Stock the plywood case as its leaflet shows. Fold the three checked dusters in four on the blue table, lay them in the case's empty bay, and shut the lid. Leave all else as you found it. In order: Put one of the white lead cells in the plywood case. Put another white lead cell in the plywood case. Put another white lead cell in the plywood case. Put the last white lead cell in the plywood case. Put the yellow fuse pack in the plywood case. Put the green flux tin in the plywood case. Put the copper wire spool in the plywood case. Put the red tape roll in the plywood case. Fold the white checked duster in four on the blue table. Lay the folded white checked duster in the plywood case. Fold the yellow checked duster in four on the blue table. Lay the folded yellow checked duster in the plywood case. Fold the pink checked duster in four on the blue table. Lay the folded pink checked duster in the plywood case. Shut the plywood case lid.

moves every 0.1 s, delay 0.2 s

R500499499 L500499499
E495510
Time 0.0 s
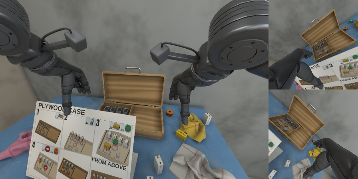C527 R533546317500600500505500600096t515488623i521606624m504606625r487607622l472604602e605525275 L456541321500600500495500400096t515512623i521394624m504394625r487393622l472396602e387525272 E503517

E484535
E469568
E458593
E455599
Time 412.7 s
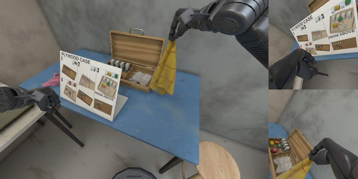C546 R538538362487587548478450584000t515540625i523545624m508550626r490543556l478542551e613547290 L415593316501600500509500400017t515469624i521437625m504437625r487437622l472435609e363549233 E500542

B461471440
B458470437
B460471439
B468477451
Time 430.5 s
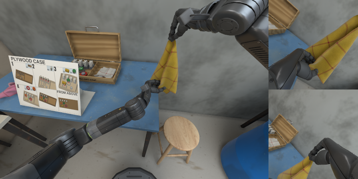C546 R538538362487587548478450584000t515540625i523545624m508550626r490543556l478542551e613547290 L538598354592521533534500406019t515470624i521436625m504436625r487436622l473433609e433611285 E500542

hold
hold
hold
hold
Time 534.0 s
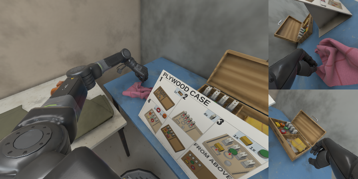C546 R633590246517591539539458582015t515532625i521562625m504562625r487562622l473564609e596522140 L510623397519597518413508549000t513461625i521450626m504453625r487453622l472451610e440569341 E535542

L489454489494492499500t504482493
L489454487494491498500i498512495m500503498
L489454485495490496500t504482493
L489454483495490495500
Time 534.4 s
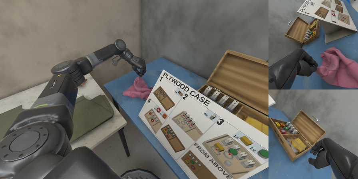C546 R633590246517591539538458582015t515532625i521562625m504562625r487562622l473564609e596523140 L506606393519597513408513538000t513459624i524451625m504453625r487453622l472451610e430563340 E535542

L489455481495490495500e471486488
L490455481495489495500t504482493e472484487
L490456481495489495500m501504498
L491455480495489494500i496513495
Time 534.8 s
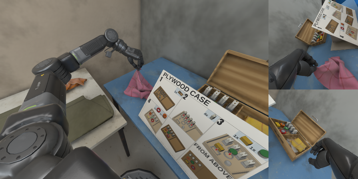C546 R633590246517591539538458582015t515532625i521562625m504562625r487562622l473564609e596523140 L502588386523597509405520524000t513458624i524450626m504452625r487453622l472451610e418557336 E535542

L491456480495489494500
L490456479495489494500
L490458477496488494500
L490459475497488494500
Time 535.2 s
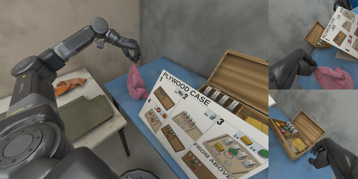C546 R633590246517591539538458582015t515532625i521562625m504562625r487562622l473564609e596522140 L498570378529595507404528507000t512458624i522451625m504451625r487453622l472451610e408552330 E535542

L490460474498487493500
L489461473498487493500
L489461472498487492500
L490461472498487492500
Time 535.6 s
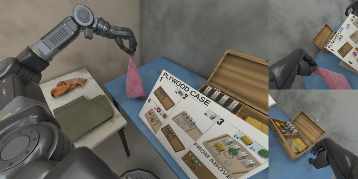C546 R633590246518591539538458582015t515532625i521562625m504562625r487562622l473564609e596522140 L494554368536593510408537490000t512458624i521451625m504451625r487453622l472451610e399549323 E535542

L490460472498487493500
L492466476499489494500
L496481487499493496500
hold
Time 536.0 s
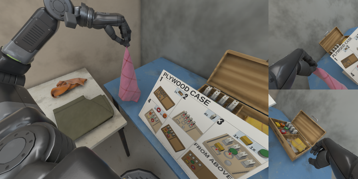C546 R633590246518591539538458582015t515532625i521562625m504562625r487562622l473564609e596522140 L490538357543589515415545473000t512458624i521451625m504451625r487453622l472451610e392548315 E535542

hold
hold
hold
hold
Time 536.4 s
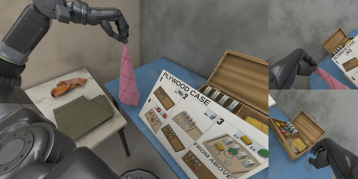C546 R633590246518591539538458582015t515532625i521562625m504562625r487562622l473564609e596522140 L490536355544588516418547469000t512458624i521451625m504451625r487453622l472451610e390548313 E535542

hold
L501500501
hold
hold
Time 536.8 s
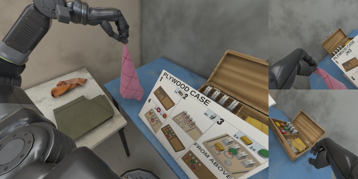C546 R633590246518591539538458582015t515532625i521562625m504562625r487562622l473564609e596522140 L490536355544588516417547469000t512458624i521451625m504451625r487453622l472451610e390548313 E535542

hold
hold
hold
B499500499
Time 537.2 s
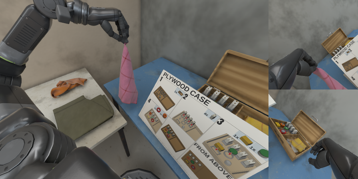C546 R633590246518591539538458582015t515532625i521562625m504562625r487562622l473564609e596522140 L490536355544588516417547469000t512458624i521451625m504451625r487453622l472451610e390548313 E535542

B493498496
B481495490
B468492483
B456490477
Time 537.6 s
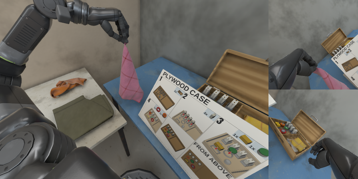C546 R633590245517591538539458582015t515532625i521562625m504562625r487562622l473564609e596522140 L490536355544588516417547469000t512458624i521451625m504451625r487453622l472451610e390548312 E535542

L498496493501500500500 B448488474
B442487470
B442487470
B443488470
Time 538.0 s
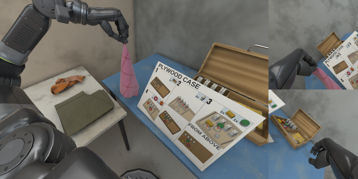C546 R633590245518591539538458582015t515532625i521562625m504562625r487562622l473564609e597522144 L490536355544588516417547469000t512458624i521451625m504451625r487453622l472451610e390548314 E535542

B449489473
B459491478
B470493484
B482496491
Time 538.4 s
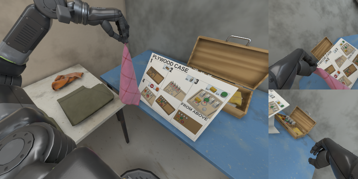C545 R634590246518590539538457582015t515532625i521562625m504562625r487562622l473564609e598523144 L490535355544588517417547470000t512458624i521451625m504451625r487453622l472451610e391548316 E535542

B493496496
B500492500
B501482501
B500471500
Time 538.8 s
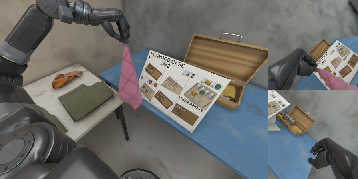C545 R634590247518591539538458582015t515532625i521562625m504562625r487562622l473564609e597523142 L490536356544588516417547469000t512458624i521451625m504451625r487453622l472451610e391548315 E535542

B500462500
B500453500
B500445501
B500440500
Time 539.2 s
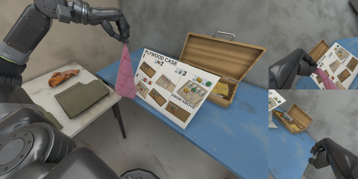C546 R634590245518591539538458582015t515532625i521562625m504562625r487562622l473564609e595523141 L490536355544588516417547469000t512458624i521451625m504451625r487453622l472451610e389548315 E535542

B500436500
B500433500
B500432501
B500431500
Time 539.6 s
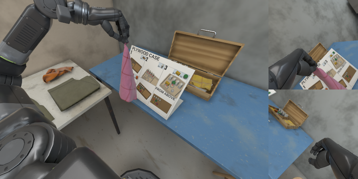C546 R633590246518591539539458582015t515532625i521562625m504562625r487562622l473564609e594522142 L490536355544588516417547469000t512458624i521451625m504451625r487453622l472451610e388548315 E535542

B500433500
B500436500
B500443501
B500449500
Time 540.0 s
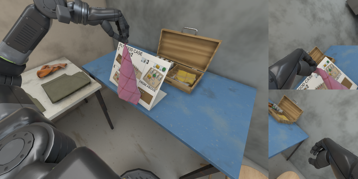C546 R633590246517591539539458582015t515532625i521562625m504562625r487562622l473564609e593522142 L490536355544588516417547469000t512458624i521451625m504451625r487453622l472451610e387548315 E535542

B500457500
B500466500
B500476500
B500486500
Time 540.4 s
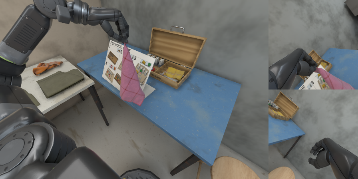C545 R633590246517591539539458582015t515532625i521562625m504562625r487562622l473564609e594522142 L489536355544588516417547469000t512458624i521451625m504451625r487453622l472451610e388548315 E535542

hold
hold
hold
hold
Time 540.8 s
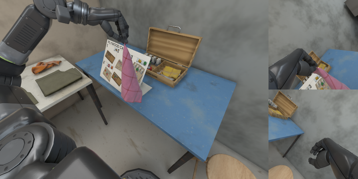C545 R633590246517591539538458582015t515532625i521562625m504562625r487562622l473564609e596522141 L489536355544588516417547469000t512458624i521451625m504451625r487453622l472451610e389548313 E535542

hold
hold
hold
hold
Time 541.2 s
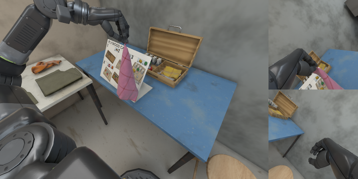C546 R633590246518591539538458582015t515532625i521562625m504562625r487562622l473564609e596522140 L490536355544588516417547469000t512458624i521451625m504451625r487453622l472451610e390548313 E535542

hold
hold
E486500
E459500
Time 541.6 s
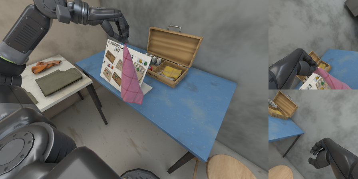C546 R633590246518591539538458582015t515532625i521562625m504562625r487562622l473564609e596522140 L490536355544588516417547469000t512458624i521451625m504451625r487453622l472451610e390548313 E535542

E425500
E398500
E387500
E398500
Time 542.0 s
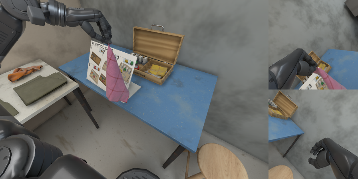C546 R629590269511591541524458587015t515532625i521562625m504562625r487562622l473564609e610522159 L468536351541588524424547455000t512458624i521451625m504451625r487453622l472451610e377548293 E525542

E428500
hold
hold
hold
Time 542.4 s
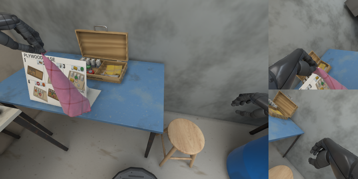C546 R604589315494591542488458590015t515532625i521562625m504562625r487562622l473564609e630522207 L424535330528588538447547429000t512458624i521451625m504451625r487453622l472451610e363547240 E502542

hold
hold
hold
hold
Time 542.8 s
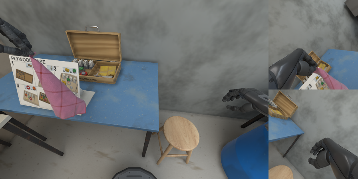C546 R601589319492591542485458589015t515532625i521562625m504562625r487562622l473564609e630522211 L420535327527588539450547428000t512458624i521451625m504451625r487453622l472451610e363547235 E500542

hold
hold
hold
hold
